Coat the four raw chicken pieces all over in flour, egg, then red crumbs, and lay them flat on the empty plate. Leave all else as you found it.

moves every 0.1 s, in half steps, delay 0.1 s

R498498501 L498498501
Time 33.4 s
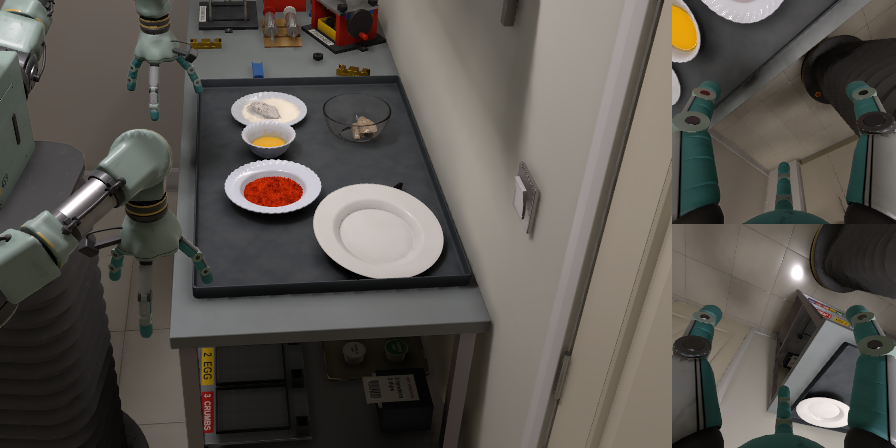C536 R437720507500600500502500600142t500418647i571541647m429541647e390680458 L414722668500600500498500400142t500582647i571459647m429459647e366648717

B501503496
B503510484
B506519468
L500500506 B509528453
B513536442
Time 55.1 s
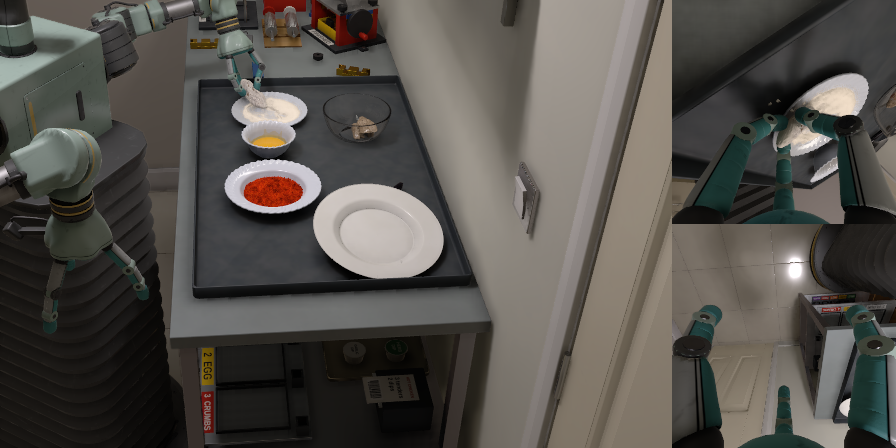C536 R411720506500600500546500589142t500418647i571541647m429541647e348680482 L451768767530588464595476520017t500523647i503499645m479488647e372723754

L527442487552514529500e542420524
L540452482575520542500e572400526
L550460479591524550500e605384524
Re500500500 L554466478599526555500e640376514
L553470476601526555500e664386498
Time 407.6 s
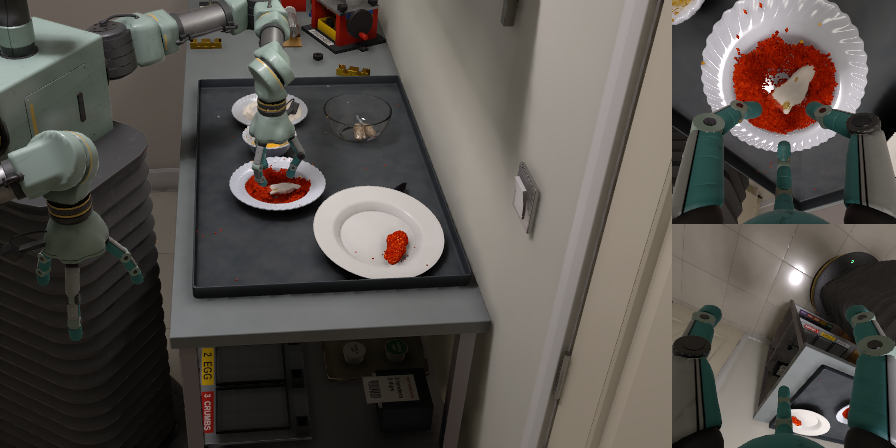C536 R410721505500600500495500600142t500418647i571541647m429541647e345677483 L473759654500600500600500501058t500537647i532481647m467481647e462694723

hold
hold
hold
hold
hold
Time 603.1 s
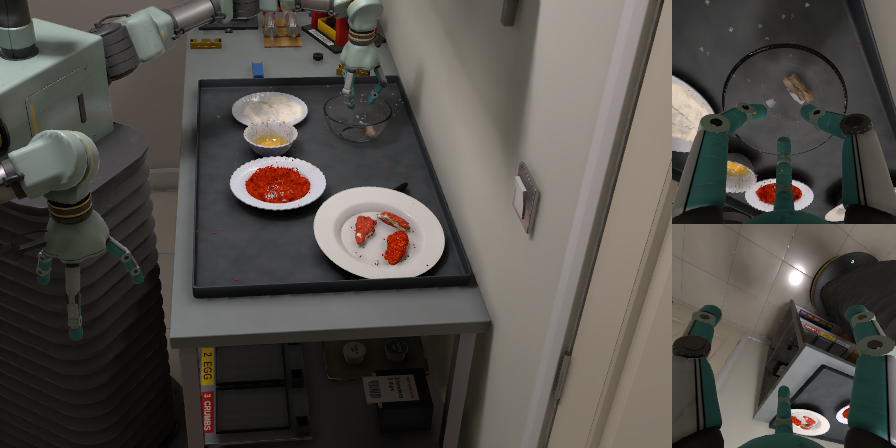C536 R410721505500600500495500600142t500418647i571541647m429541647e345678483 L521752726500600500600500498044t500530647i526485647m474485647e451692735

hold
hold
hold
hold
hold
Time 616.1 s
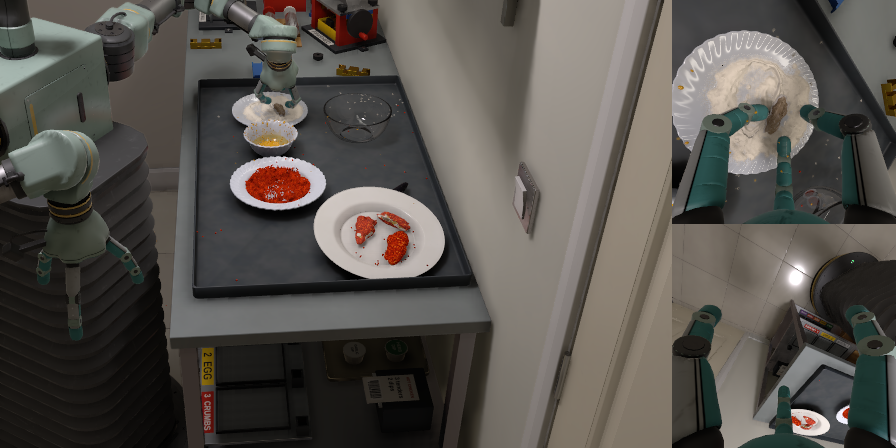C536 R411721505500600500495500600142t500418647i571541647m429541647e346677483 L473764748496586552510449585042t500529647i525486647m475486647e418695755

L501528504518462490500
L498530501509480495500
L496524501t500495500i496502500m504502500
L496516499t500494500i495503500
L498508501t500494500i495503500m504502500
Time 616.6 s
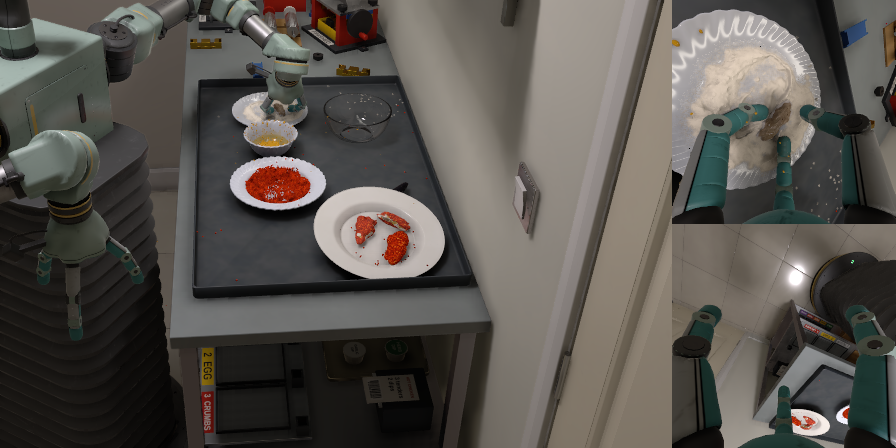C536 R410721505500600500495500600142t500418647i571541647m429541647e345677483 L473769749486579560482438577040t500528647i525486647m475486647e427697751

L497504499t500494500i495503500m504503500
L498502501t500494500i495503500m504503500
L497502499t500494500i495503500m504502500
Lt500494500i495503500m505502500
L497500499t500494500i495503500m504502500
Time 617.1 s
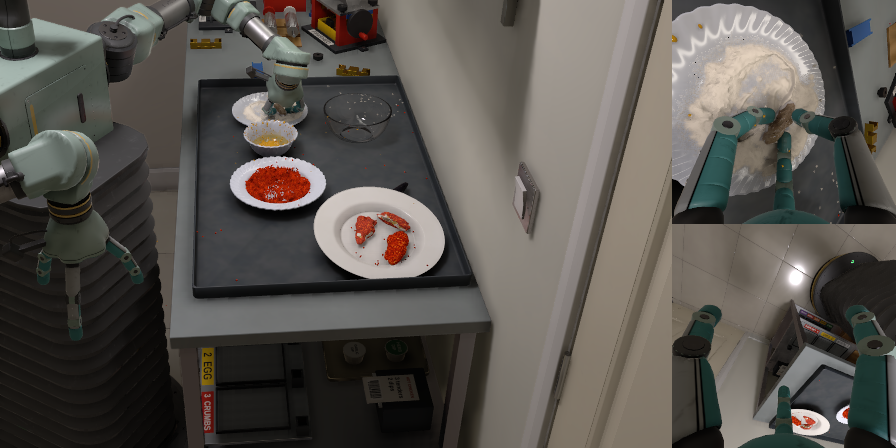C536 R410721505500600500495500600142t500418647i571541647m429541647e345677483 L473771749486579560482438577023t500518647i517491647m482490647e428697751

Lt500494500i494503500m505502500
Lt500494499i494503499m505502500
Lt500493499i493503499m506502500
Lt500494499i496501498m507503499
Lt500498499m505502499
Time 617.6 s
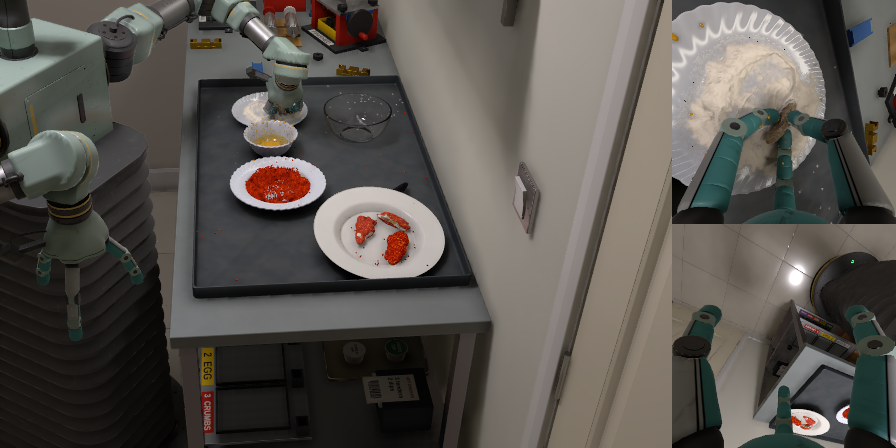C536 R410721505500600500495500600142t500418647i571541647m429541647e345677483 L473771749486579560482438577014t500513648i514493648m485492648e428697751

Lt500494497i492504497m507503497
hold
Li492504497
hold
hold
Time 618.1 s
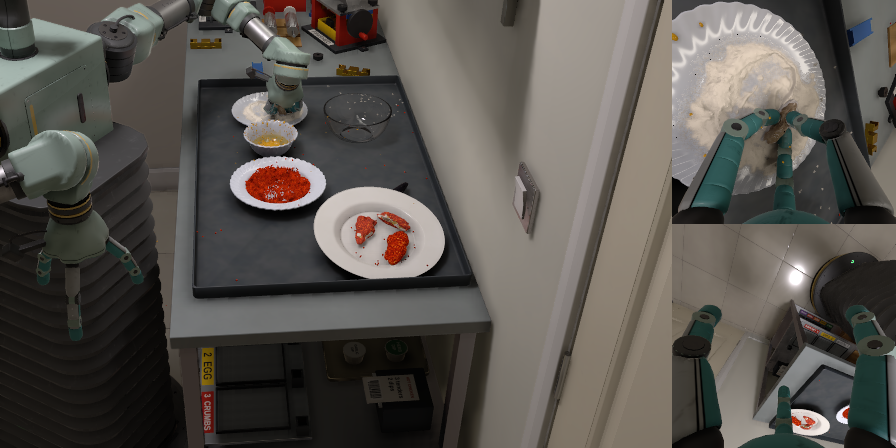C536 R410721505500600500495500600142t500418647i571541647m429541647e345677483 L473771749486579560482438577011t500512648i513493648m486493648e428697751

L498498501
L498488501
L496474501497500497500
L492454496480498492500
L489440491460494482500
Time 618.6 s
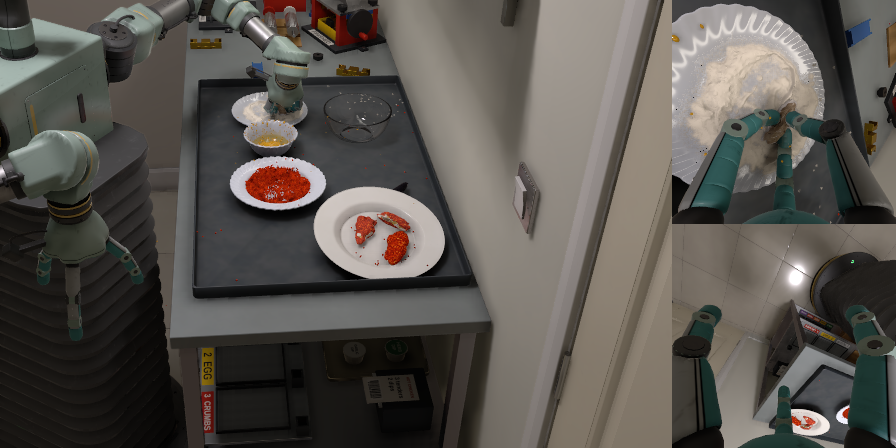C536 R411721505500600500495500600142t500418647i571541647m429541647e345677483 L473770749486579560482439577011t500511647i513493648m486493648e428697751

L480444485434488472500
L475460481413484462500e351520541
L471478478399482456500e336556532
L471490476394480453500e337590519
L472496473391480452500e353614501
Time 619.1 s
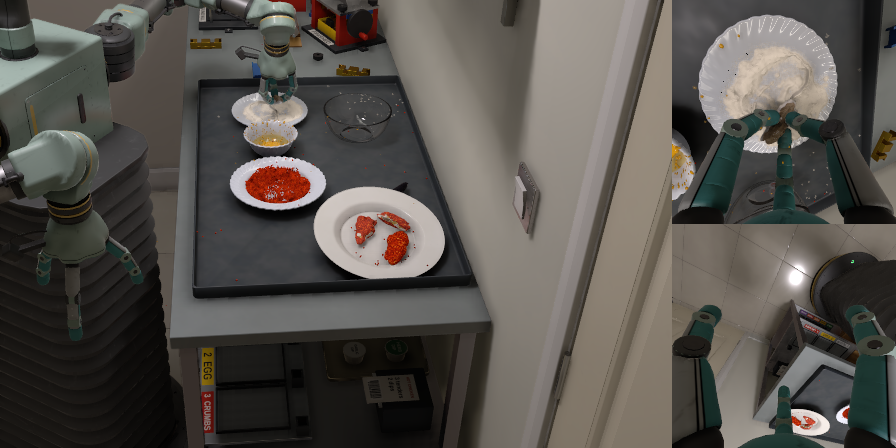C536 R410721505500600500495500600142t500418647i571541647m429541647e345678483 L470762745500598520468481593011t500511647i512493648m486493648e405697758

L474502473391482452500e370630484
L474502473391482452500e388644468
L474504473396482453500e411648454
L474508479411484460500e435634450
L477516487430488469500e455606454
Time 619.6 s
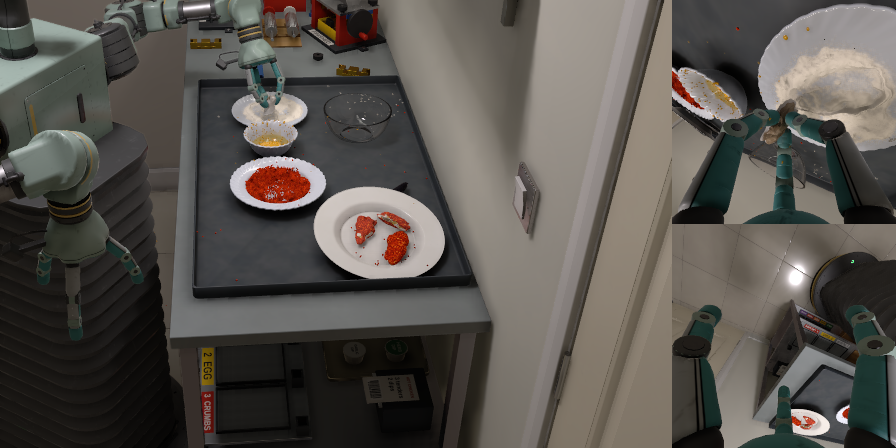C536 R410721505500600500495500600142t500418647i571541647m429541647e346677483 L466762738532581451463558572011t500511647i512493648m486493648e378722756

L477530501458492482500
L479538513489496497500
L480534522523498518500
L479526526549500534500
L481514525562500540500e511412534
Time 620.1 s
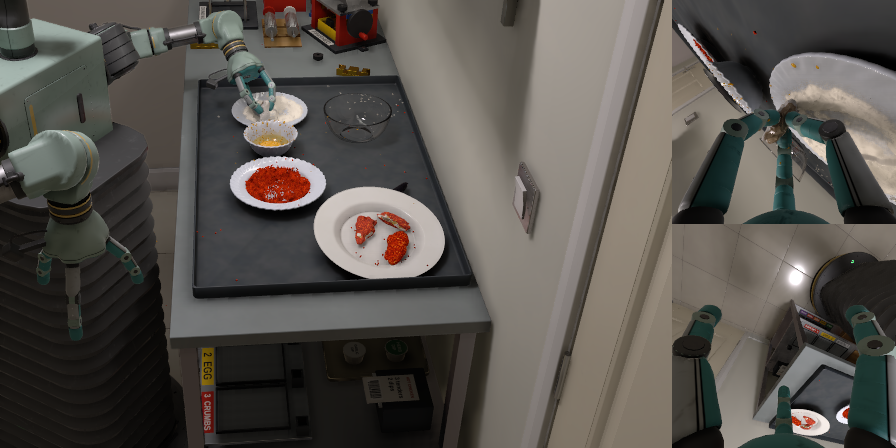C536 R410721505500600500495500600142t500418647i571541647m429541647e346677483 L462767738543562434466579552011t500511647i512493648m486493648e372734750

L482508523561500538500e521416531
L484506520545500527500
L485504520527500516500
L487496517t500501499i497501498m503500498
L490490514t500509500i504497499m497497499
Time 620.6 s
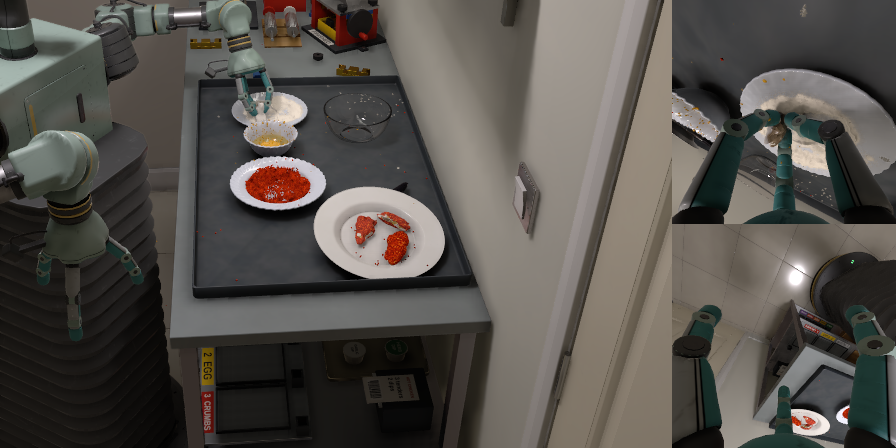C536 R410721505500600500495500600142t500418647i571541647m429541647e346677483 L459770743526588461452547574009t500509647i512494648m486493648e374720755

L492488509t500514500i508495499m494495499
Li508495499m494495499
Li506496500
Li503498500
Lt500501500i501499500m499500500
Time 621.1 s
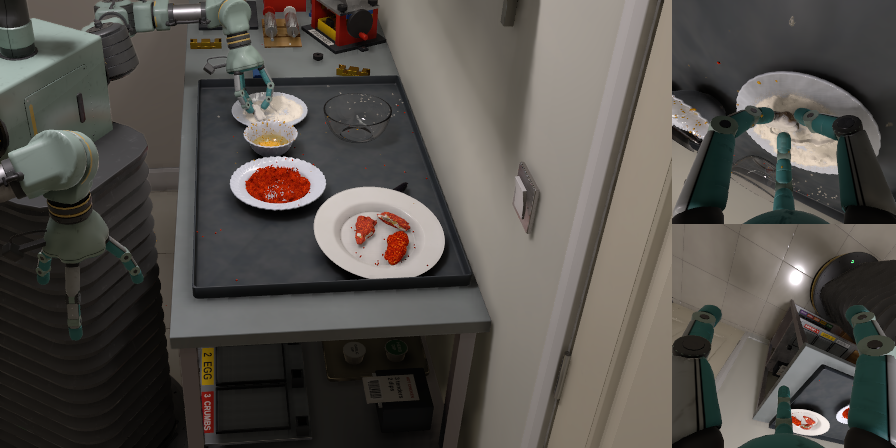C536 R410721505500600500495500600142t500418647i571541647m429541647e346677483 L457769745525589462451545575029t500523646i520489646m480488646e374718756

hold
hold
L494490506
L491482510t500505500i504498500m496498500
L495464510508500506500t500506500i505497500m495497500
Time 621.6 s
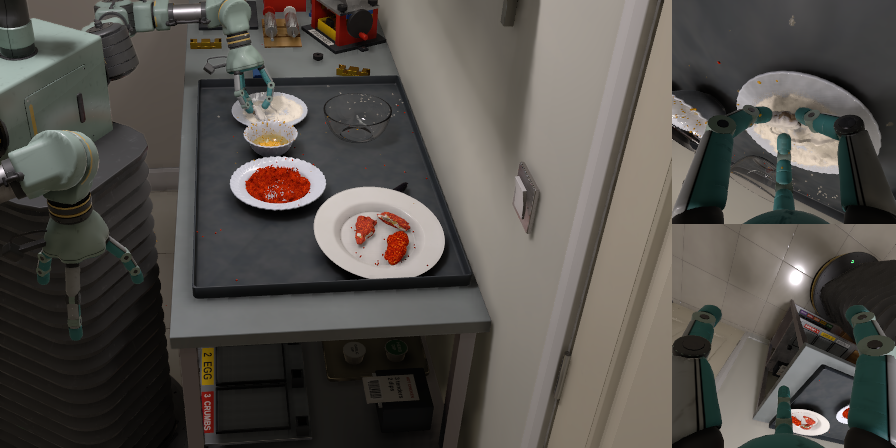C536 R410721505500600500495500600142t500418647i571541647m429541647e346677483 L457769745525589462451545575031t500524646i521488646m479488646e373718756

L504448505519500513500
L528446484541500526500e575426521
L548456467557500538500t500501500
L556474458559500537500
L547486463548500530500
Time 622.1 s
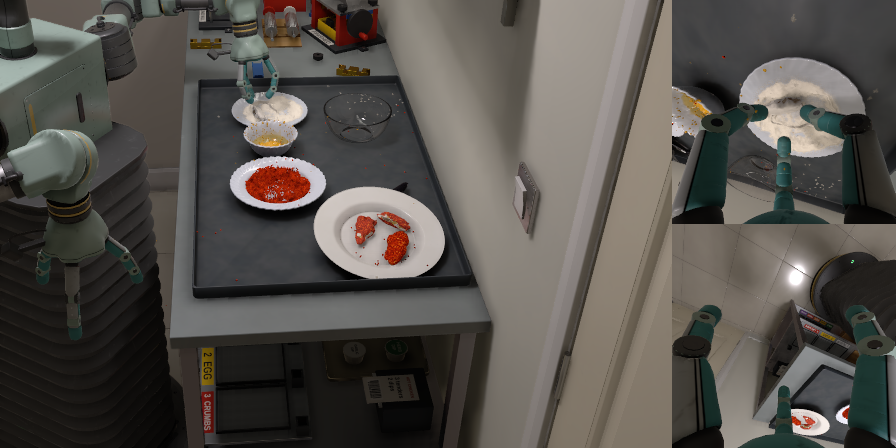C536 R410720505500600500495500600142t500418647i571541647m429541647e346677483 L460761745514597478447526581043t500529647i526485646m474485646e382707759

L528494478529500518500
hold
hold
hold
hold
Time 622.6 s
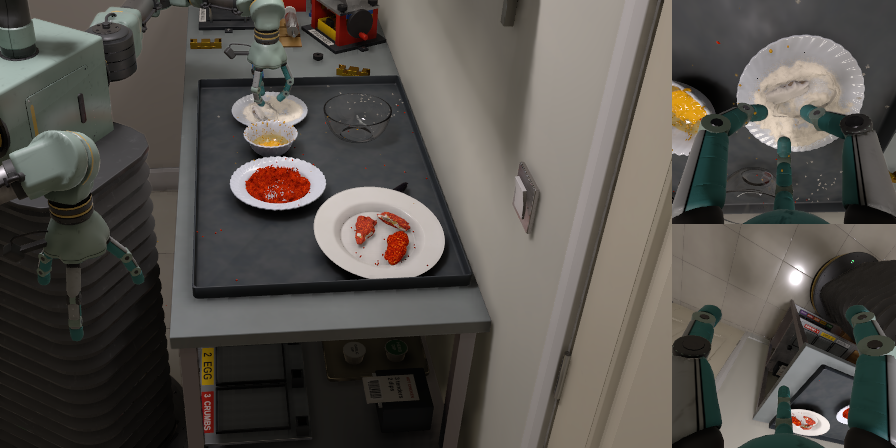C536 R411721505500600500495500600142t500418647i571541647m429541647e346677483 L466760741500600500446500584043t500530647i526485646m474485646e397699759

hold
hold
L497498499
hold
hold
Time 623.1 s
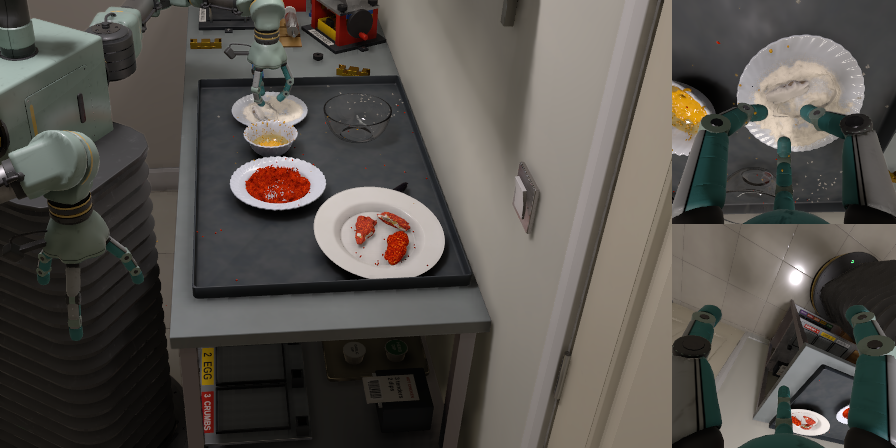C536 R411721505500600500495500600142t500418647i571541647m429541647e346677483 L466760741500600500446500584043t500530647i526485646m474485646e397699759

hold
hold
hold
hold
hold
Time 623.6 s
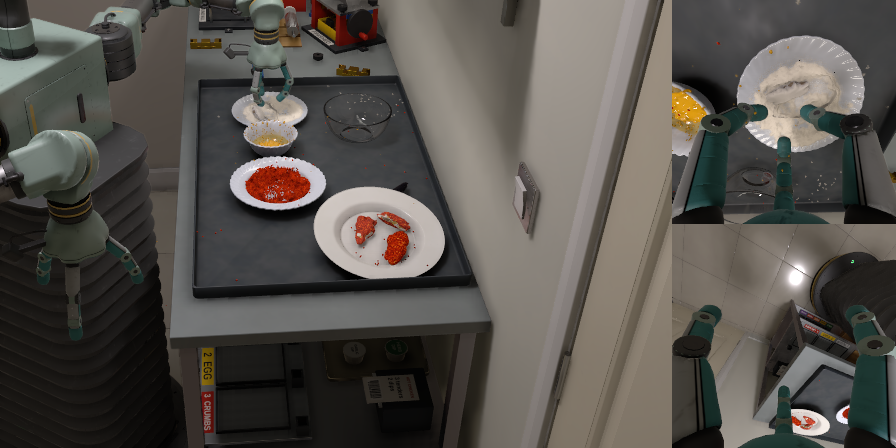C536 R410721505500600500495500600142t500418647i571541647m429541647e346677483 L466760741500600500446500584043t500530647i526485646m474485646e397699759

hold
hold
L496498499500514500500
L494500500500532500500
L490504501500562500500
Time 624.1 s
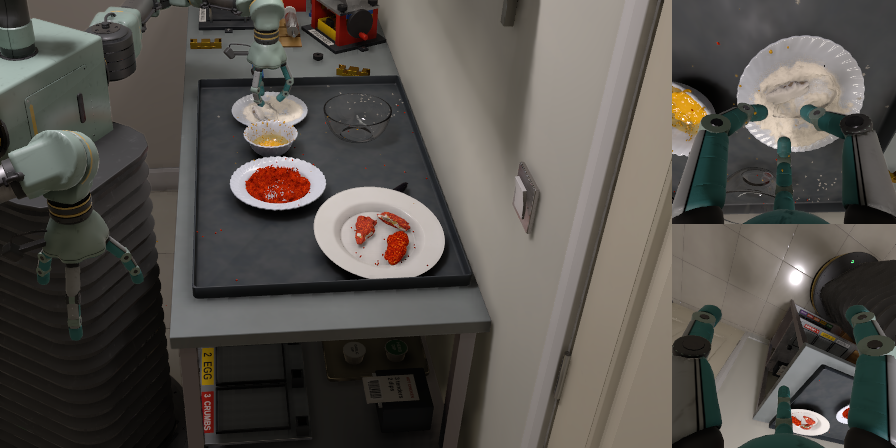C536 R410721505500600500495500600142t500418647i571541647m429541647e346677483 L466760741500600500447500585043t500530647i526485646m474485646e397699759

L486508503500586500500e492486501
L484510501500604500500e492484501
L484510501500614500500e492484501
L484510501499618498500
L482510502499618498500
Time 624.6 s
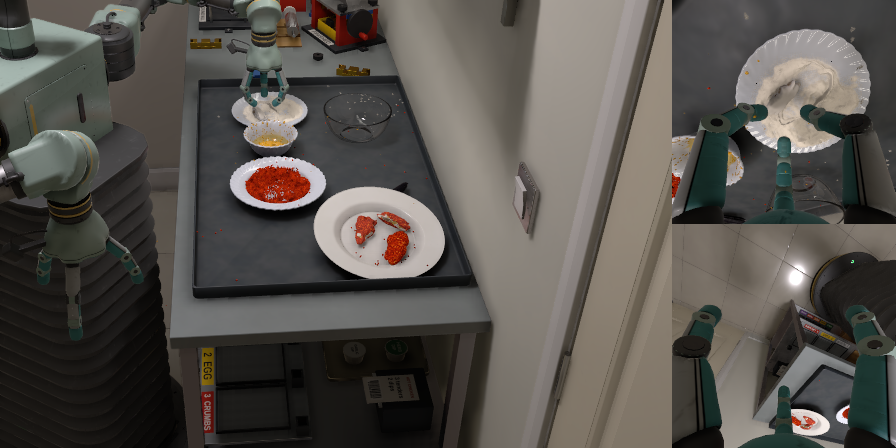C536 R410720505500600500495500600142t500418647i571541647m429541647e346677483 L464762741500600500500500600043t500530647i526485646m474485646e396696759

L482512502499618498500
L481510500500616500500e491478499
L484510501500612500500e497486499
L485512501500604500500
L488520502500580500500
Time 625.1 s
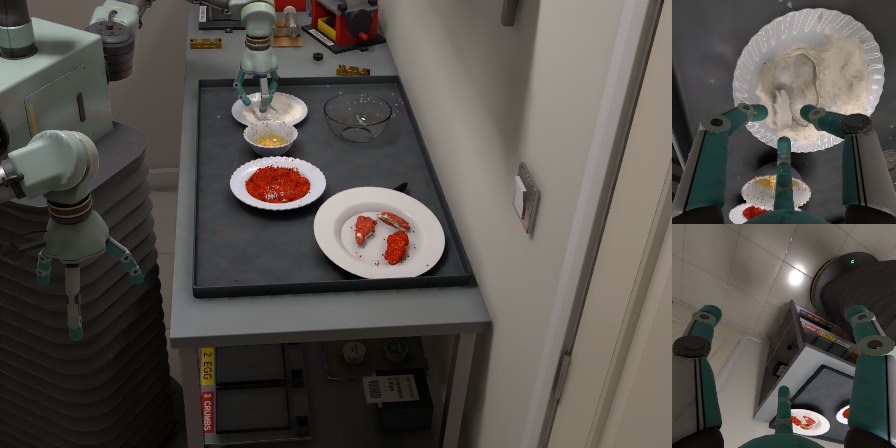C536 R410721505500600500495500600142t500418647i571541647m429541647e346678483 L460765742500600499573500569043t500530647i526485646m474485646e394692759

L490532501500552500500
L494534500500526500500
L497530499t500496500i497502500m503502500
L497518499t500495500i496502500m504502500
Lt500495500i496502500
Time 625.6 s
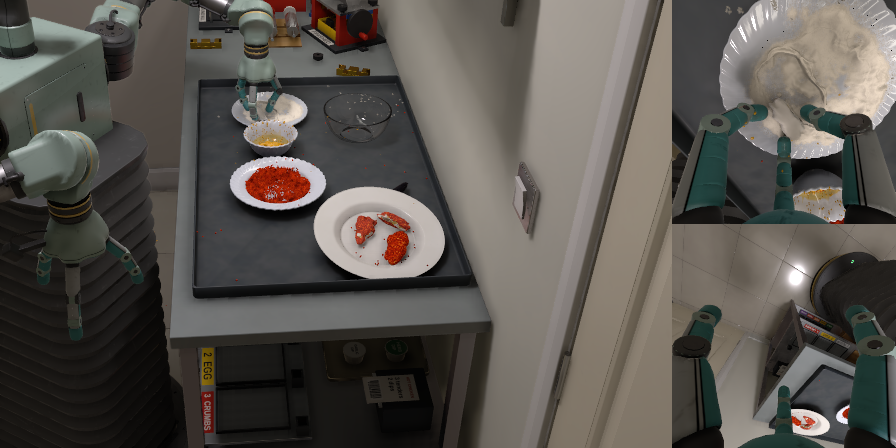C536 R410721505500600500495500600142t500418647i571541647m429541647e346677483 L459770742499600499593501537042t500529647i525485646m475486646e394691759

Lt500495500i496502500m504502500
Lt500495500i496502500m504502500
Lt500495500i496502500m504502500
Lt500495500i496503500m504502500
Lt500495500i495503500m504503500
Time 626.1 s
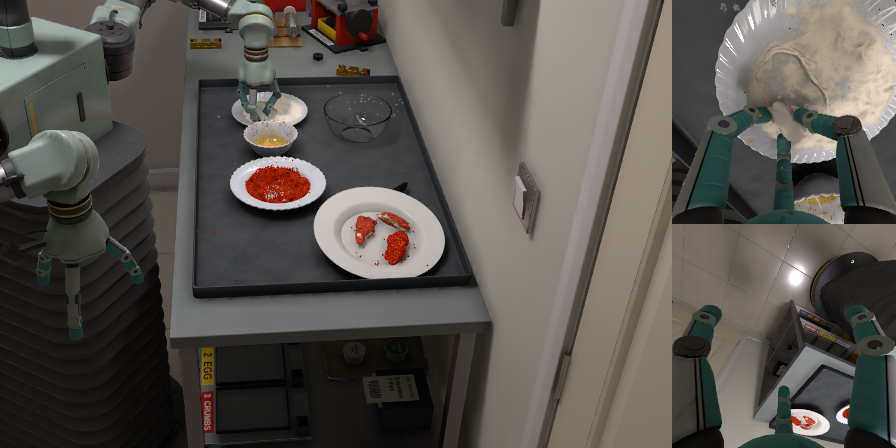C536 R410721505500600500495500600142t500418647i571541647m429541647e346677483 L459772742500600500593500537029t500521647i520488647m480488647e394691759

Lt500494500i495503500m505503500
Lt500494499i494503499
Lt500493499i494504499m506504499
Lt500497499i493504499m507504499
Li497502499
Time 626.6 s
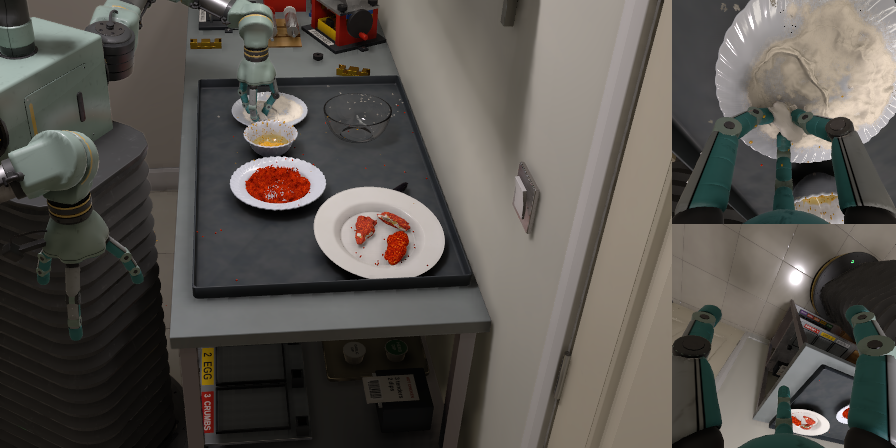C536 R410721505500600500495500600142t500418647i571541647m429541647e346677483 L459772742500600500593500537022t500517648i517490648m482489648e394691759

Lt500494498i494504497m506504497
hold
L498500501
hold
hold
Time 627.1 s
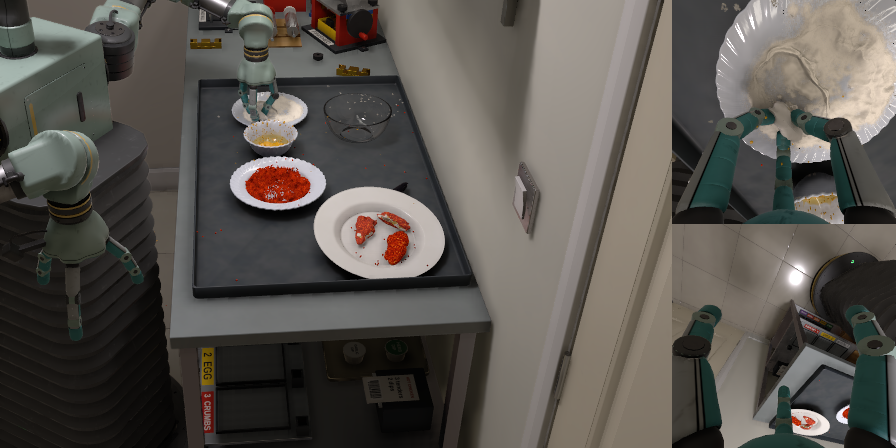C536 R410721505500600500495500600142t500418647i571541647m429541647e346677483 L459772742500600500593501537019t500516648i515491648m485490647e394691759

L497500499
hold
hold
hold
hold
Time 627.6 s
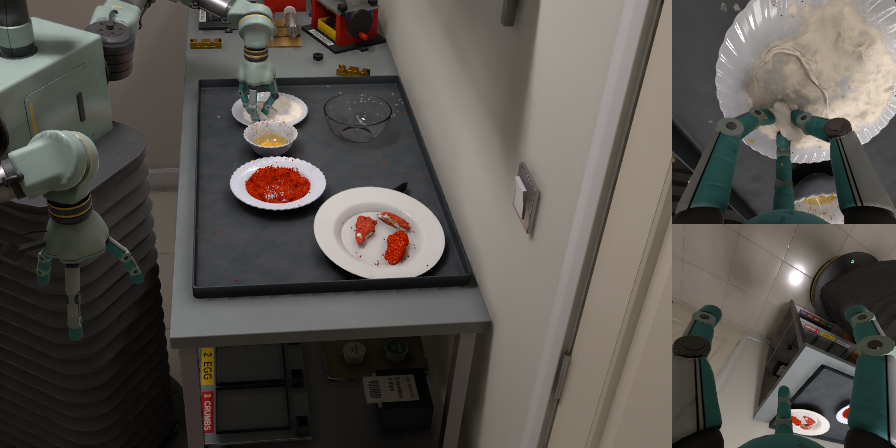C536 R410721505500600500495500600142t500418647i571541647m429541647e346677483 L459772742500600500593500537018t500516648i515491647m485490647e394691759

hold
hold
L493498498
L488492496
L481472494
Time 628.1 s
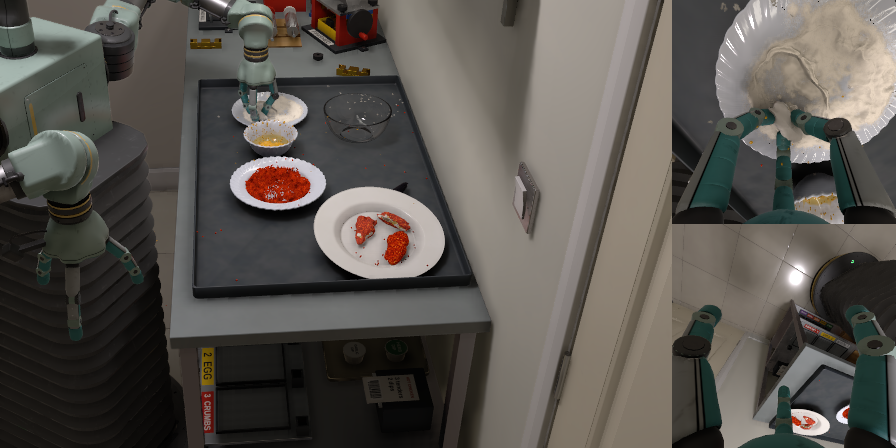C536 R410721505500600500495500600142t500418647i571541647m429541647e346677483 L459772742500600500593500537018t500516648i515491647m485490647e394691759

L482448489
L491422473499502498500e489482497
L506412454499504498500
L522428421500508500500
L536452393500510500500
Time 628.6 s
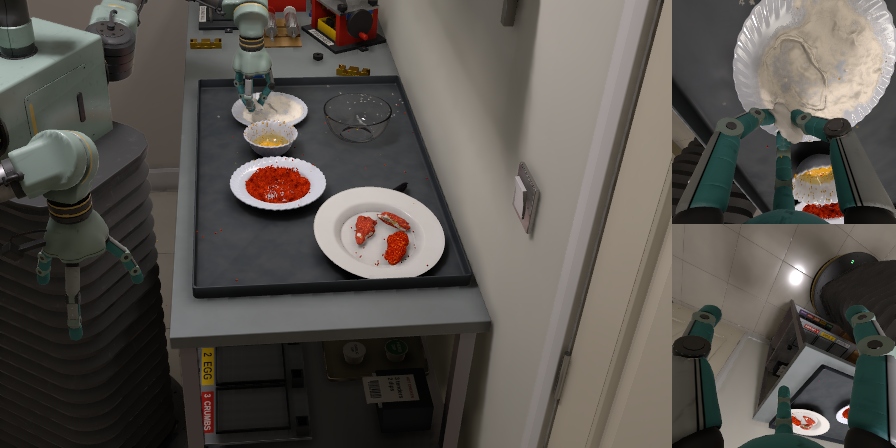C536 R410721505500600500495500600142t500418647i571541647m429541647e346677483 L457762738500600499593500537018t500516648i515491647m485490647e391688759

L544478373501512502500
L548490366500512500500
L547496368500510500500
L540500379500510500500
L527512411
